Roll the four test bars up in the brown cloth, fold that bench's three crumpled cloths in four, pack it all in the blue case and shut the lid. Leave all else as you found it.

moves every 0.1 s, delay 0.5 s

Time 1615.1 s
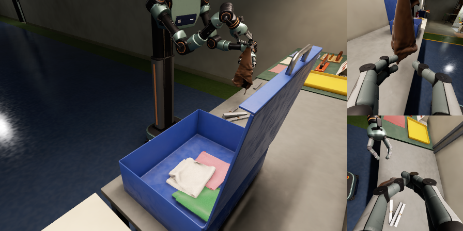C533 R602569544567570526568458440000t500500644i512500646m488507646e517577570 L620613581461531413409500541029t500524645i512477647m488477646e581596682

hold
hold
hold
hold
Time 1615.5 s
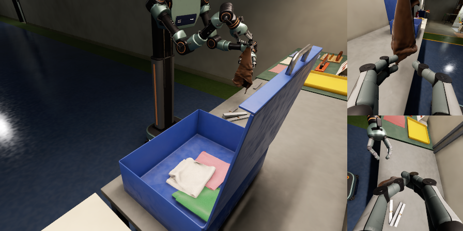C533 R602569544567570526568458440000t500500644i512500646m488507646e517577570 L620613581461531413409500541029t500524645i512477647m488477646e581596682

hold
hold
hold
hold
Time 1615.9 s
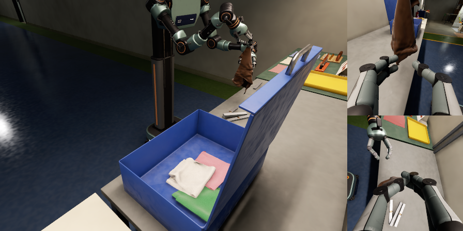C533 R602569544567570526568458440000t500500644i512500646m488507646e517577570 L620613581461531413409500541029t500524645i512477647m488477646e581596682

hold
hold
hold
hold
